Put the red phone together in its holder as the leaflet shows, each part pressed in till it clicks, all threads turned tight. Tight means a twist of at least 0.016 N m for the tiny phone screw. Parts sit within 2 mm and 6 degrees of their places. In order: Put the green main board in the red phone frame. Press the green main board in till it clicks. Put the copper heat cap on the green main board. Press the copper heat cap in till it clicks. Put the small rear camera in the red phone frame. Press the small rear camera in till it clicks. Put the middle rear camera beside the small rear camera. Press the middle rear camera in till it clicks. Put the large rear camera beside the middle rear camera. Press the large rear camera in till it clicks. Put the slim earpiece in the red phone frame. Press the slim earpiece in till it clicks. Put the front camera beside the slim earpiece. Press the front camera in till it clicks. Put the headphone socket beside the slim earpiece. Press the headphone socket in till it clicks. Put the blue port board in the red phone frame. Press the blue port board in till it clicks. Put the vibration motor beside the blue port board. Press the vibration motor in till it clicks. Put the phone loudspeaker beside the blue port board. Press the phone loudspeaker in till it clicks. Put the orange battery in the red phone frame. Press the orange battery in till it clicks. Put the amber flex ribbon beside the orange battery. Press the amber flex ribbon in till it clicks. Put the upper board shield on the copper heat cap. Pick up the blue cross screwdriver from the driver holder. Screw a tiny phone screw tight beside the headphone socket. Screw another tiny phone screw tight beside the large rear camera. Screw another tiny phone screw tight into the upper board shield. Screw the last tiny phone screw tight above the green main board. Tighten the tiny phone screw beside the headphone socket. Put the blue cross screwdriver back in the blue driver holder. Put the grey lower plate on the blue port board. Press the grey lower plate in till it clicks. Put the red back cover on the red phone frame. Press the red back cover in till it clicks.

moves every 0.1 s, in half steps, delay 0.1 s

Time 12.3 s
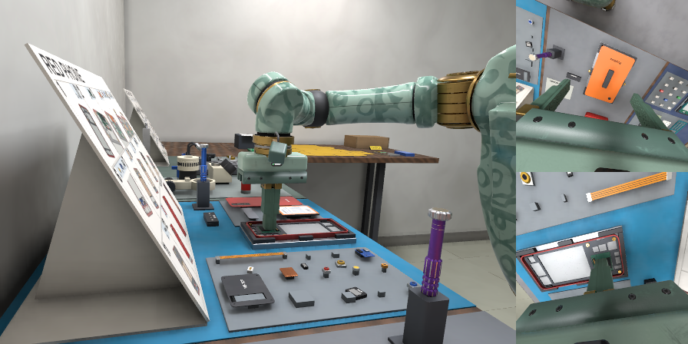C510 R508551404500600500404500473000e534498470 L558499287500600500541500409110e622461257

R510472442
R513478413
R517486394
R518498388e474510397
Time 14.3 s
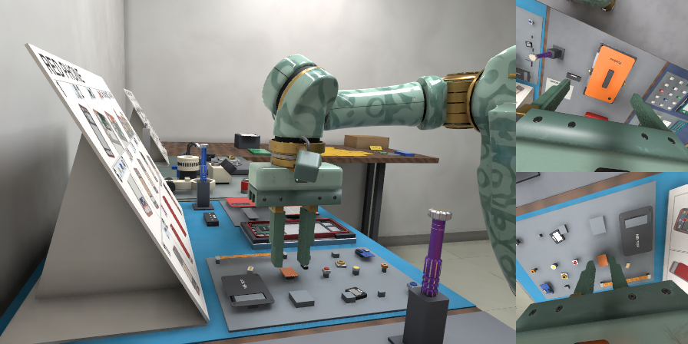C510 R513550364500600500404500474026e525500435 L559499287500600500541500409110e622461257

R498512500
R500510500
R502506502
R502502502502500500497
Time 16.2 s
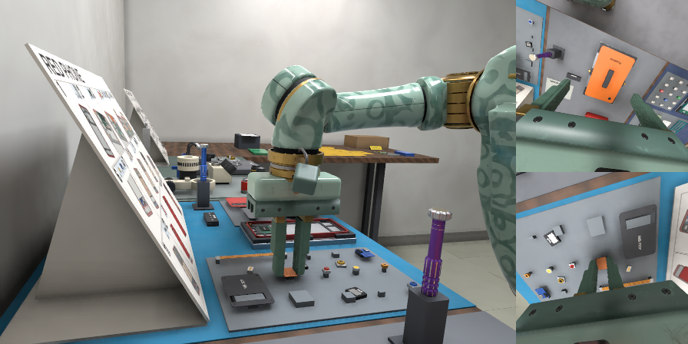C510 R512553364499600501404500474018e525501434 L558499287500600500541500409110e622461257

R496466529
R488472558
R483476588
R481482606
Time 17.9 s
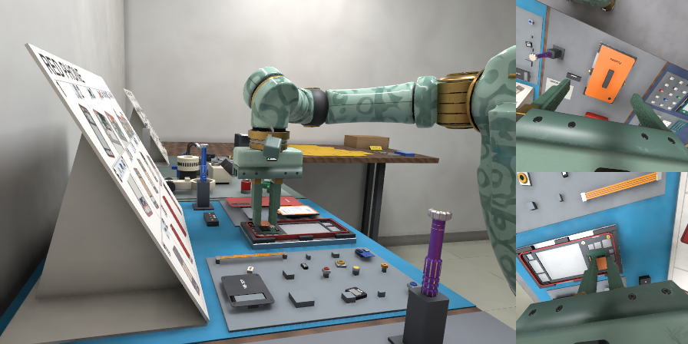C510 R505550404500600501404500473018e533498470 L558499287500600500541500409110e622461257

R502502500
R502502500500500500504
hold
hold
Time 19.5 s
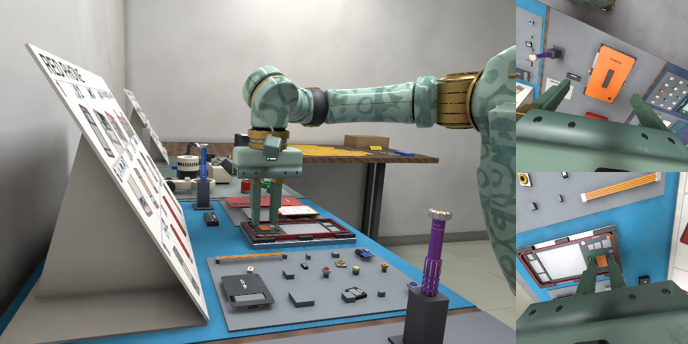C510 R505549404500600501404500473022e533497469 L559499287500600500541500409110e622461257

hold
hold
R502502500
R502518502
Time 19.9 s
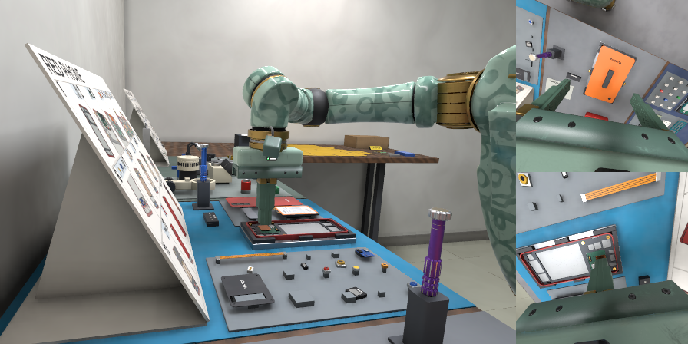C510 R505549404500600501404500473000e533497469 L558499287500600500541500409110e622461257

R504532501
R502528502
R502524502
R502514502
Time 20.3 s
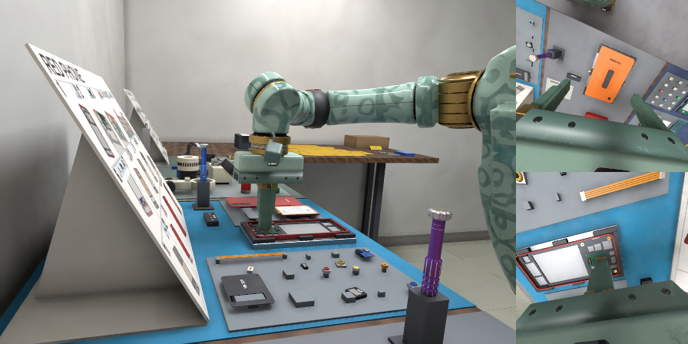C510 R506551404499600500404499473000e533499470 L559498287499600500541500409110e622461257

R500502500
R500500500
hold
hold
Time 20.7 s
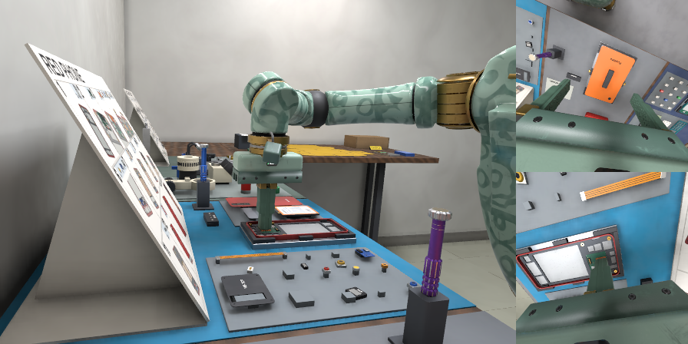C510 R506551404500600501404500473000e533498469 L559499287500600500541500409110e622462257

hold
R500490500
R503478495500500500517
R516472473
R530474445500502500500
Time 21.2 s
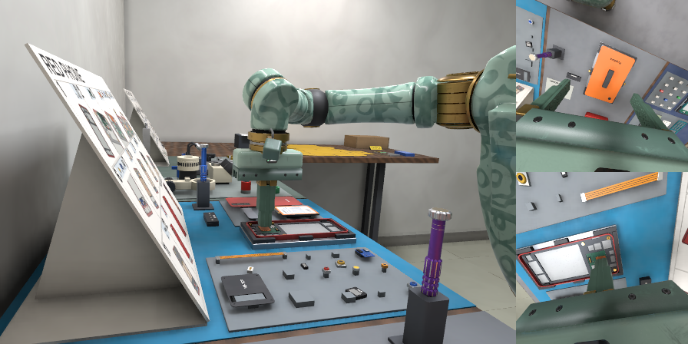C510 R506549403500600501404500473000e533497469 L558499287500600500541500409110e622461257

R544478419
R554484401
R559496392500502500500
R559508394
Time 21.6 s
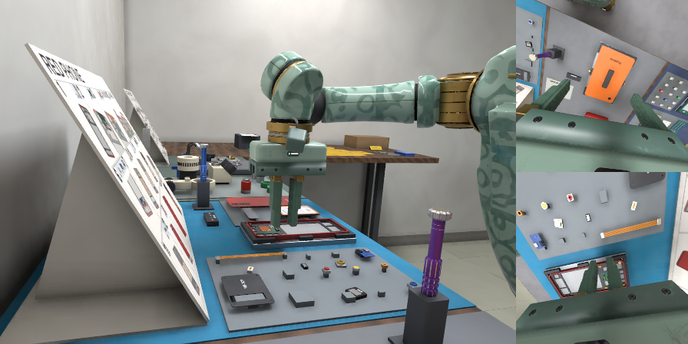C510 R514545387500600501404500474017e528496456 L558499287500600500541500409110e622461257

R550518412
R538520432e497526438
R521514463498502500500
R508504489
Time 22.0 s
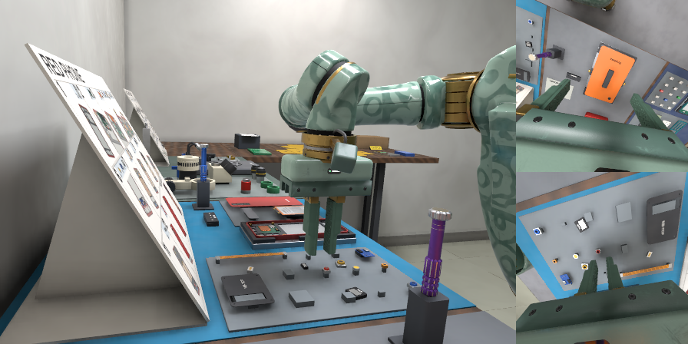C510 R524548367500600501403500475017e525500438 L559499287500600500541500409110e622461257

hold
hold
R500506500500488500500
R500512500500480500500
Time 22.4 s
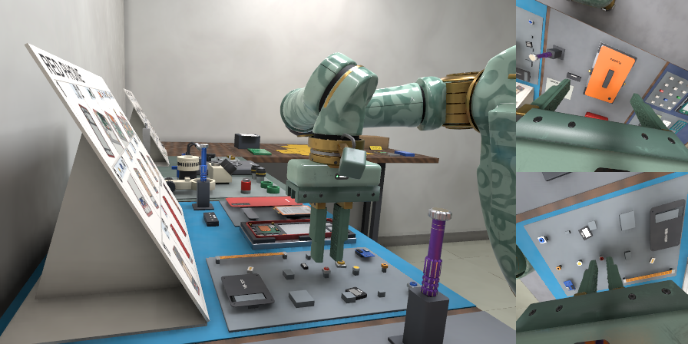C510 R525549366500600501403500475017e525501437 L559498287500600500541500409110e622461257

R500514502500486500500
R500512502500494500500
R502510500
R502506500500500500497
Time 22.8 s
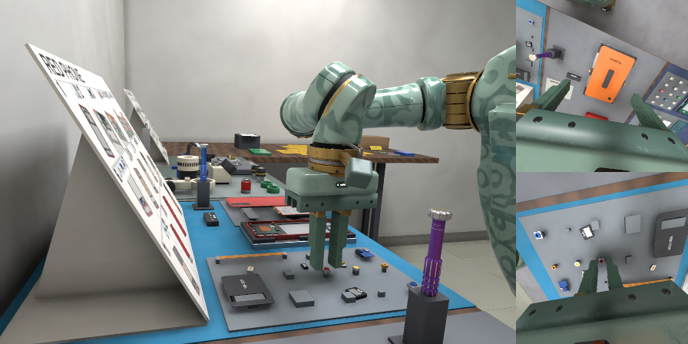C510 R525551366500600501406500466017e525502437 L559499287500600500541500409110e622461257

hold
hold
R500498500500500500497
hold
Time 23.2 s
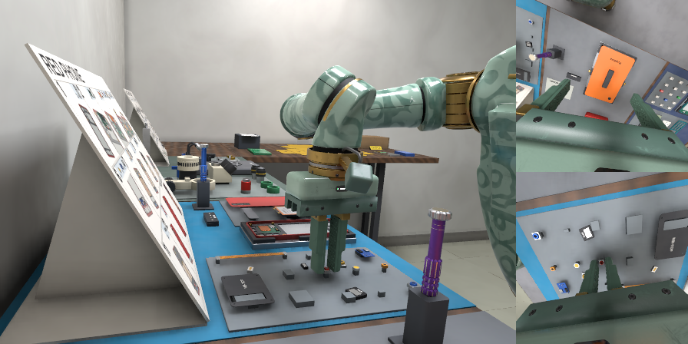C510 R525552366500600501406500466014e525502437 L559499287500600500541500409110e622461257

R502498502498500500497
hold
R500500500500500500500
hold
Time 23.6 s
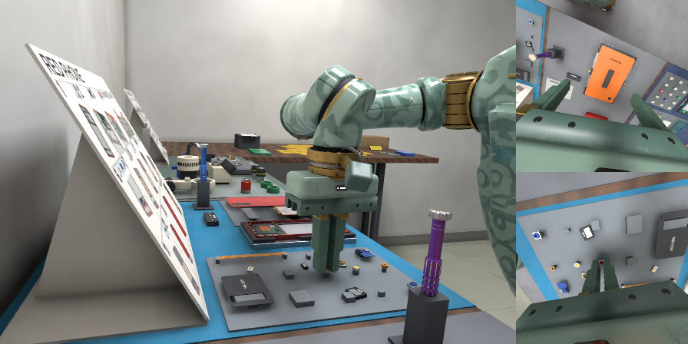C510 R525552366500600500406500466008e525502437 L559499287500600500541500409110e622461257

R500498500500500500497
hold
hold
hold
R502486500
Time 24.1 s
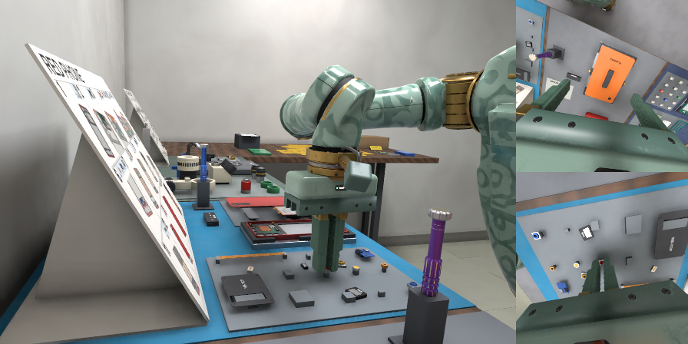C510 R525552366500600500406500466008e525502437 L558499287500600500541500409110e622461257

R501474504
R491470524500502500500
R479472548
R466478572500504500500
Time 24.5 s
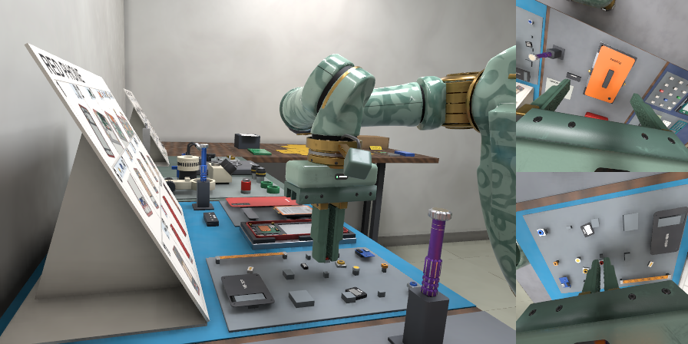C510 R524548368500600500406500466008e525500439 L559499286500600500541500409110e622461257

R458486587500506500500
R455496592500506500500
R457506589502506500500
R465514576502506500500
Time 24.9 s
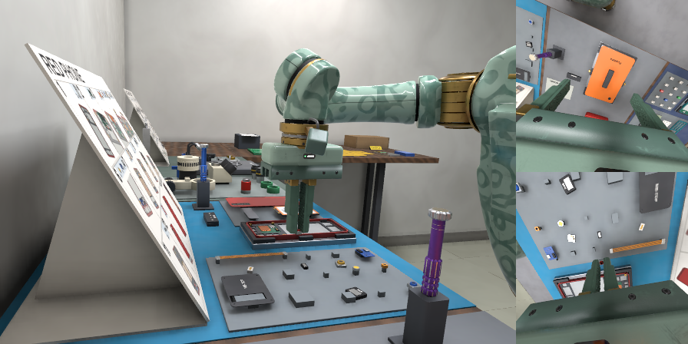C510 R516545385500600500405500470008e528497456 L559499287500600500541500409110e622462257

R472518559
R485512535500502500500
hold
hold
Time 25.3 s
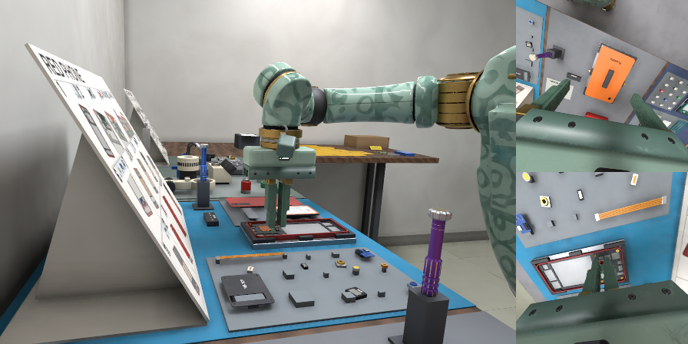C510 R510548398500600500404500473008e531497466 L558499287500600500541500409110e622462257

R502500500
hold
hold
R502506500
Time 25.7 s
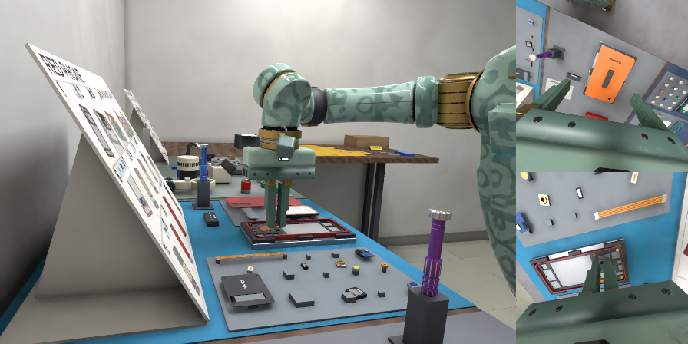C510 R510548398500600500404500473008e531497466 L558499287500600500541500409110e622461257

R502512500
R500512500
R500508500500500502500
hold
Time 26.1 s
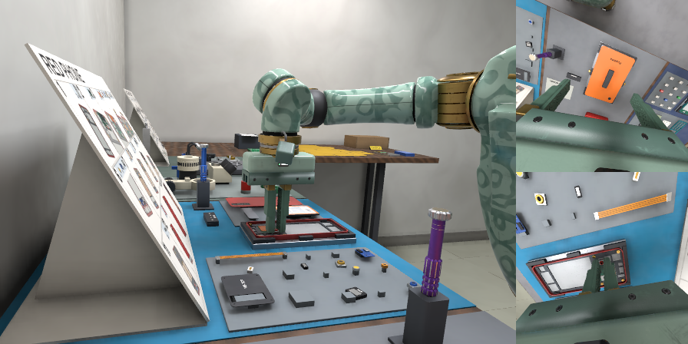C510 R510551398500600500404500473008e531498466 L558499287500600500541500409110e622461257

R500500500500502500505
hold
R500500500500500500500
hold
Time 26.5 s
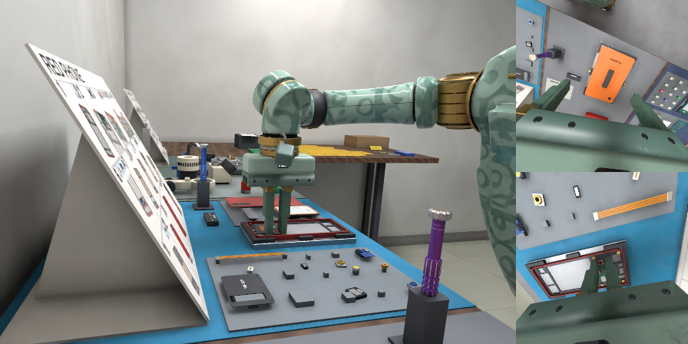C510 R510551398500600501404500473013e531498466 L558499287500600500541500409110e622461257

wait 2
R502490500
R502484500
R502488498e500502498
R501496496500500500487
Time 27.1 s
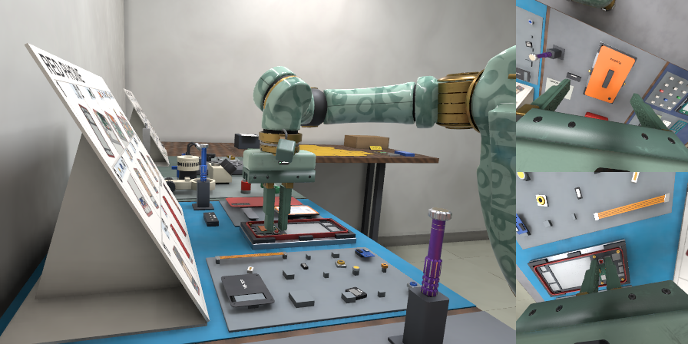C510 R510549398500600501404500473013e531498466 L559499287500600500541500409110e622461257

hold
hold
R502498500
R502500500
R504514499
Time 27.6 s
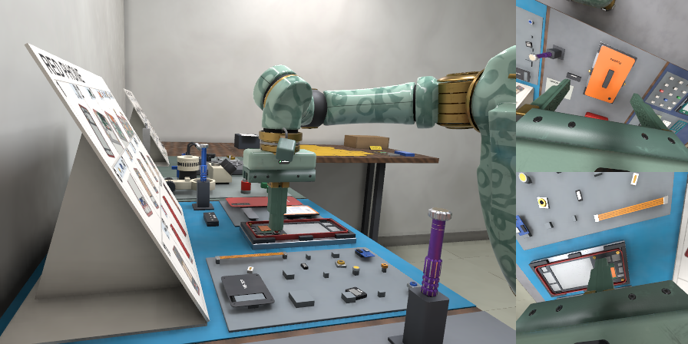C510 R510549397500600501404500473000e531498465 L559499287500600500541500409110e622461257

R504528501
R504526501
hold
R502514502
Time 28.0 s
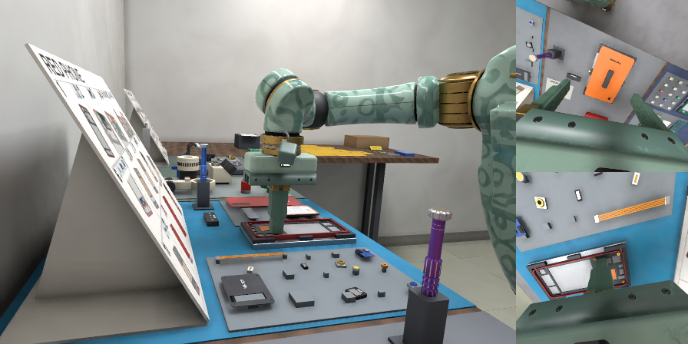C510 R510551397499600500404499473000e531499466 L559498287499600500541500409110e622461257

R502504502
R502502502
hold
hold
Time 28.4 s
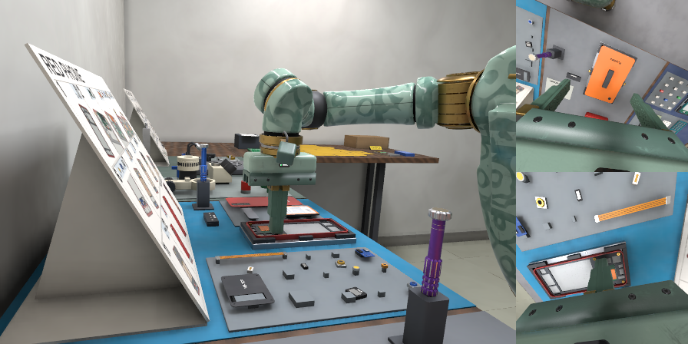C510 R510551397500600501404500473000e531499465 L559499287500600500541500409110e622462257

hold
R502494502
R504486499500500500519
R516480496
R533480491
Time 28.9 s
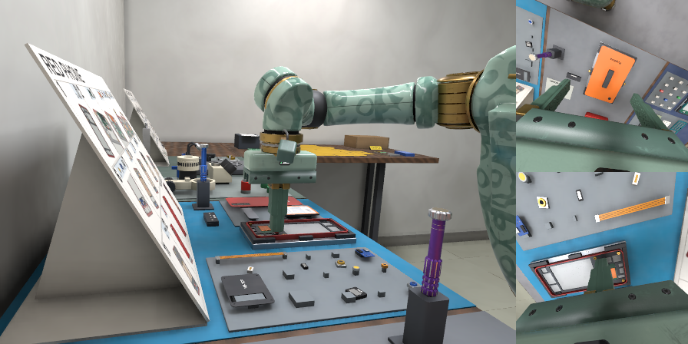C510 R511549397500600501404500473009e531498465 L558499287500600500541500409110e622461257

R549482477
R563484460
R569488447
R572492441
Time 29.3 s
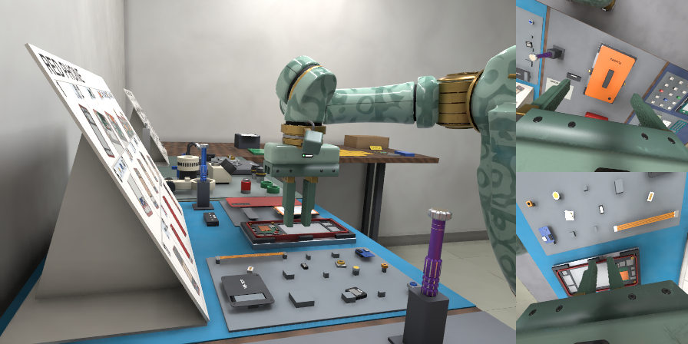C510 R520546392499600500404500473019e530497462 L559498287500600500541500409110e622461257

R573498433
R575502422
R578508414e489522397
R578512410e498526389
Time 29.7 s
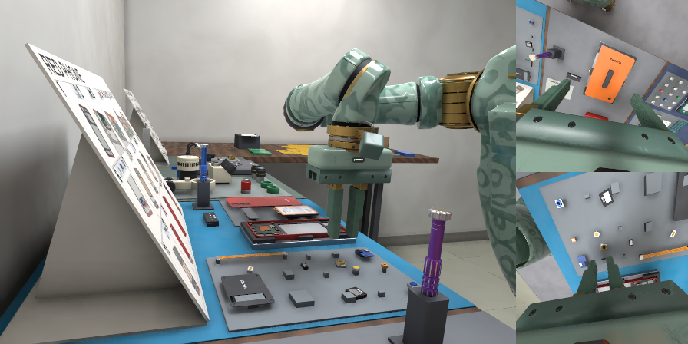C510 R536545377499600501404500473019e526499447 L558498287500600500541500409110e622461257

R566514413e505522396
R554516425e509518412
R532510457e508512448
R510502486
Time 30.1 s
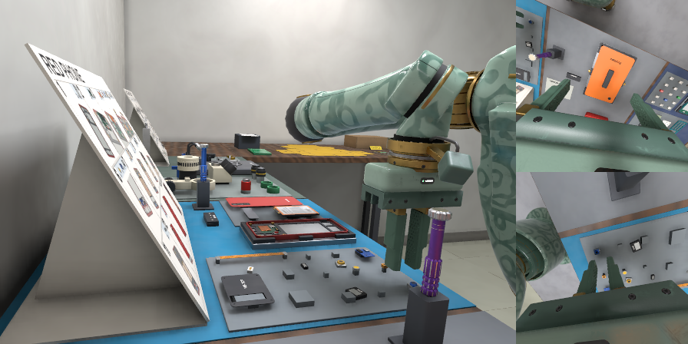C510 R550548358500600501404500473019e526504424 L559499287500600500541500409110e622461257

hold
hold
R490500518500502500500
R481500535500508500500
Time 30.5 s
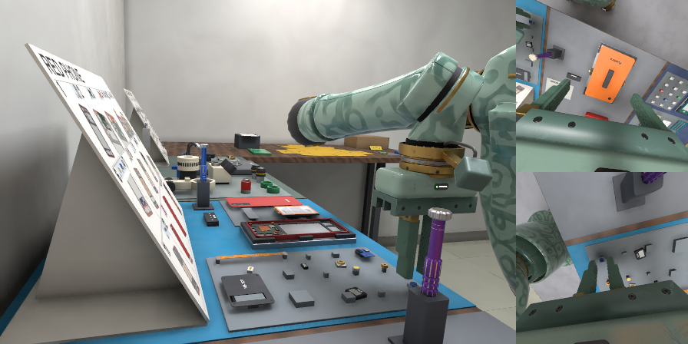C510 R551549356500600500404500473019e527504423 L558499287500600500541500409110e622461257

R476500540500514500500
R479500537500520500500
R483500533500528500500
R484498529500532500500
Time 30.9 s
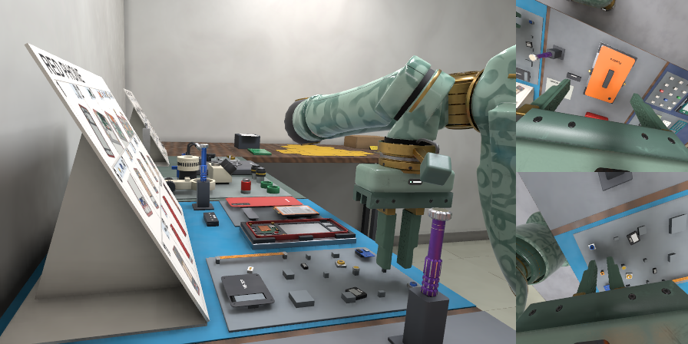C510 R547549364500600500401500483019e526505431 L558499287500600500541500409110e622461257

R487498522500536500500
R492498515502542500500
R497500509502548500500
R500500502500554502500
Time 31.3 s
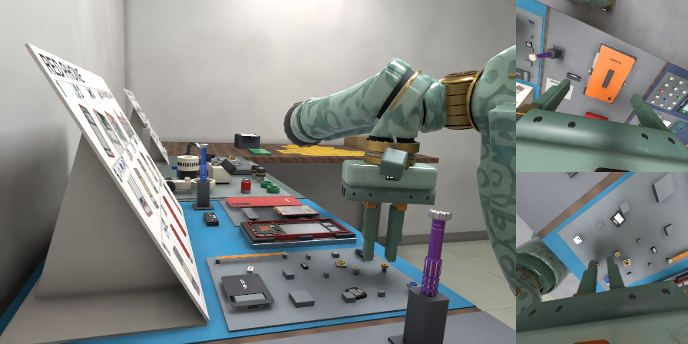C510 R544549369500600500401500510019e526506437 L559499287500600500541500409110e622461257

R503498495500558502500e499498492
R508498487500562500500e498492486
R513498480500568500500e499494478
R517500475500574500500e502500469
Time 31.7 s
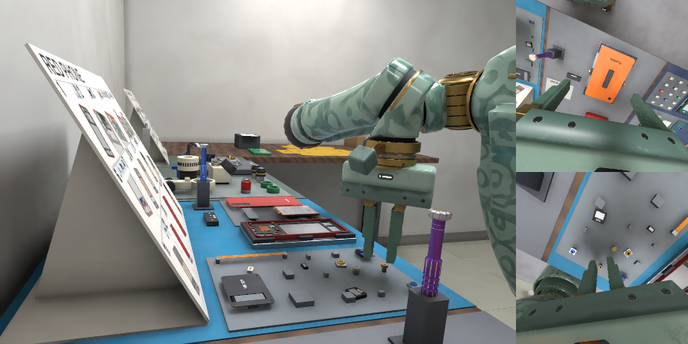C510 R544549368500600500414500551019e526507436 L558499287500600500541500409110e622461257

R518500471500580500500e501498464
R519498467500584500500e502494459
R523498462500574502500e505498455
R523498462500560502500e506496457
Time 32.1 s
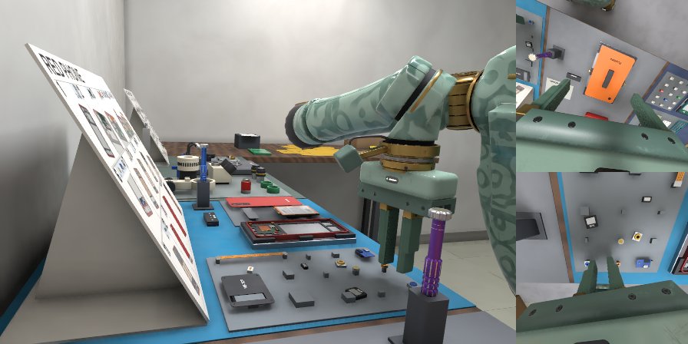C510 R548549361500600500457500590019e526506428 L558499287500600500541500409110e622462257

R515500478500534500500e502496473
R505500493500512500500e499498492
hold
hold
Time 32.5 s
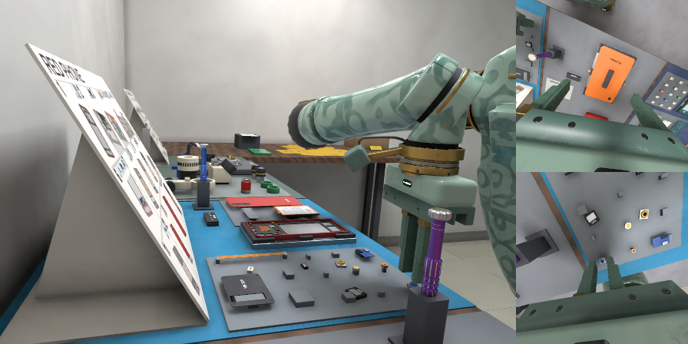C510 R551549356499600501484499599019e527506422 L558499287500600500541500409110e622462257

R502504502498484500500
R502510502498472498500
R502512502500480498500
R500512500
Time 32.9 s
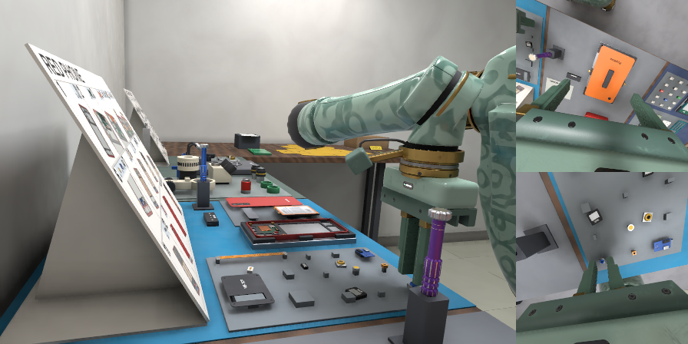C510 R551550356500600500474500597019e527506423 L559499287500600500541500409110e622462257

R500510500
R500506500500500502497
hold
R502498502500500500497
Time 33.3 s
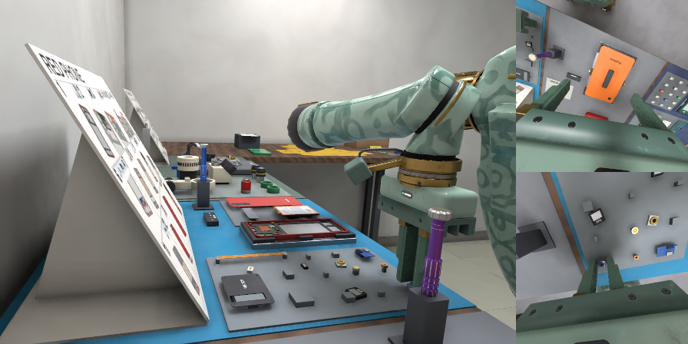C510 R551552356500600500471500596016e527507423 L558499287500600500541500409110e622462257

R502498502
R500498500500500500497
R500500500
R502500500500500500497
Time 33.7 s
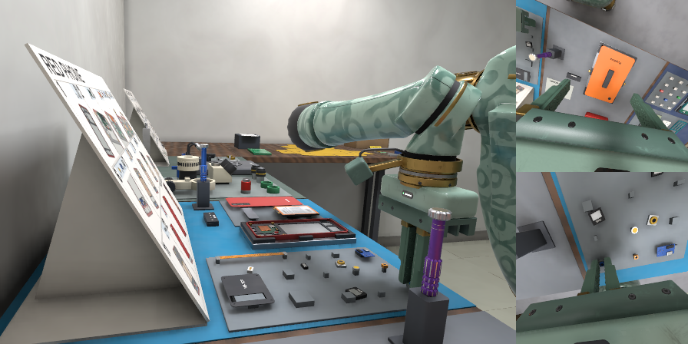C510 R551552356500600500471500596011e527507423 L559499287500600500541500409110e622462257

hold
hold
hold
R500486502
R497472505
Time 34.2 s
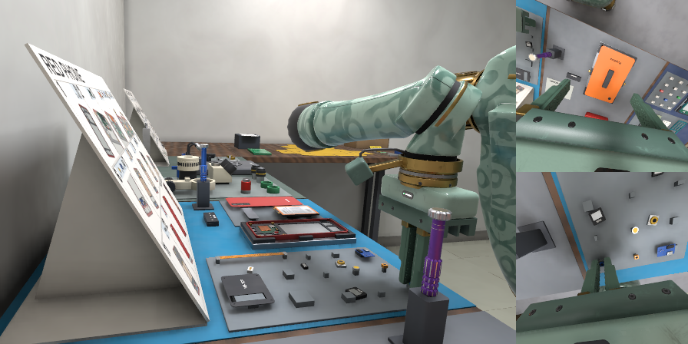C510 R551552356500600500471499596010e527507423 L559499287500600500541500409110e622462257

R481472519
R463478536
R441482553
R429484565
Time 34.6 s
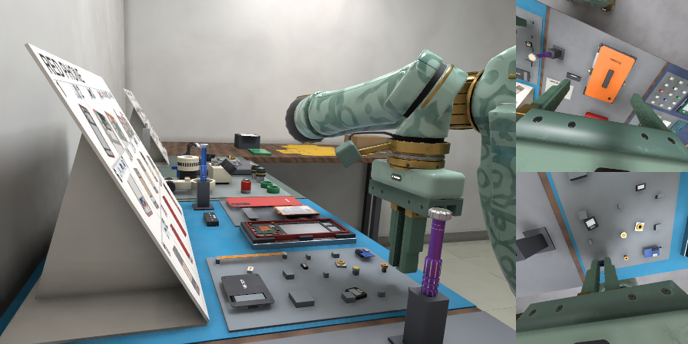C510 R547547360500600500471500596010e526503428 L559499286500600500541500409110e622462257

R423490570
R421492568500502500500
R421498568
R423502570
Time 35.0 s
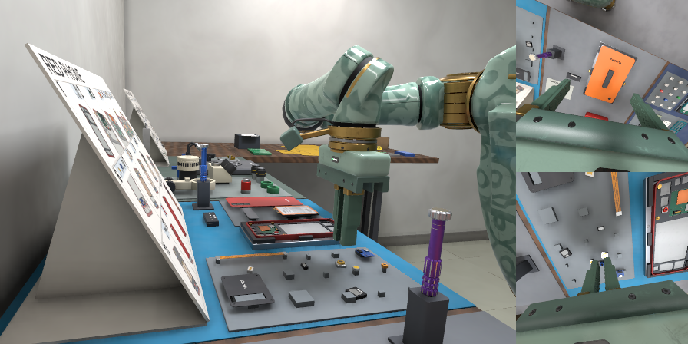C510 R530545375500600500472500596010e526499446 L559499287500600500541500409110e622462257

R423506570
R425510568
R436514558500502502500
R450514544
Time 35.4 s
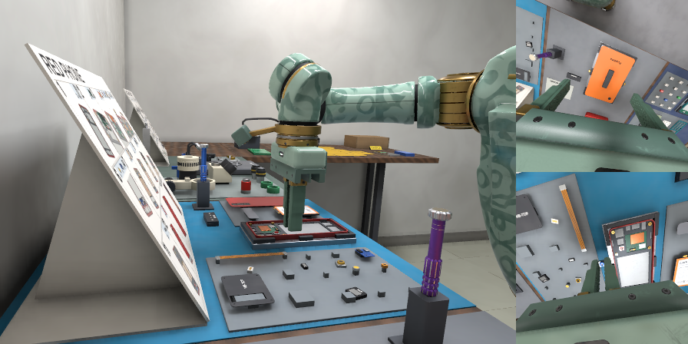C510 R514546390500600500472500596010e529497460 L559499287500600500541500409110e622462257

R473508524
hold
hold
hold
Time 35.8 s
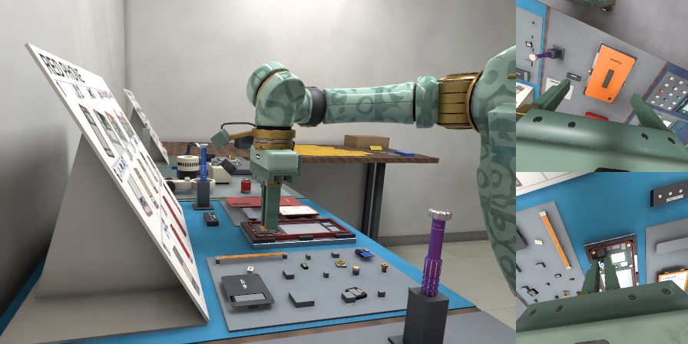C510 R507548396500600500473500596010e530497464 L558499287500600500541500409110e622462257

hold
R502504502
R500508502
R500508502
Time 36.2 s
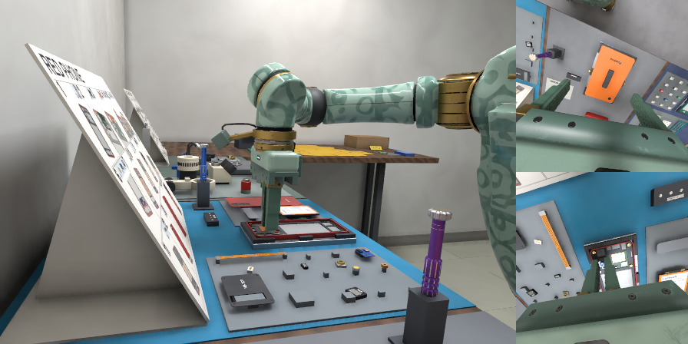C510 R507549396500600500473499596010e530497464 L559499287500600500541500409110e622462257

R502506502
hold
R500500500500500500505
R500500500
